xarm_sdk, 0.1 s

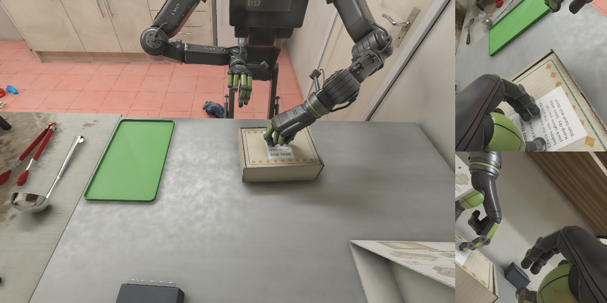R 435 -82 142, 80 -5 -60, 60 16 79, 23, tips 15 28 124, 24 65 125, 7 66 125, -10 40 66, -22 39 59. L 553 37 92, 1 -1 -100, -13 99 -1, 28, tips 13 -26 124, 23 -68 125, 6 -69 125, -10 -40 66, -22 -39 59. Base. Camera 1011 -104 588, -63 -3 -77, -5 100 1
right.set_servo_cartesian([435.5, -82.3, 141.7, 127.3, 8.9, 93.2])
right.set_gripper_position(204)
right.move_thumb(14.8, 27.7, 124.1)
right.move_index(23.9, 65.3, 125.1)
right.move_middle(6.9, 66.1, 125.0)
right.move_ring(-9.8, 40.0, 65.9)
right.move_little(-21.6, 39.2, 59.2)
left.set_servo_cartesian([553.2, 36.8, 91.8, -179.6, 0.5, -172.2])
left.set_gripper_position(246)
left.move_thumb(13.2, -25.7, 124.1)
left.move_index(23.2, -68.4, 124.8)
left.move_middle(6.2, -68.6, 125.0)
left.move_ring(-9.9, -40.2, 65.8)
left.move_little(-21.7, -39.1, 59.2)
base.move(0.0, 0.0, 0.0)

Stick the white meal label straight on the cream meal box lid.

right.set_servo_cartesian([435.8, -82.3, 141.5, 127.3, 8.8, 93.2])
right.set_gripper_position(206)
right.move_thumb(15.0, 27.9, 124.0)
right.move_middle(6.9, 66.2, 125.0)
right.move_ring(-9.8, 40.3, 65.8)
right.move_little(-21.5, 39.2, 59.3)
left.set_servo_cartesian([536.1, 35.3, 87.2, -179.5, 0.1, -172.2])
left.set_gripper_position(259)
left.move_thumb(16.1, -25.1, 124.5)
left.move_index(24.1, -68.8, 124.7)
left.move_middle(6.2, -69.0, 125.9)
left.move_ring(-9.9, -40.6, 65.9)
left.move_little(-21.3, -39.1, 58.9)
base.move(-0.1, 0.0, 0.0)
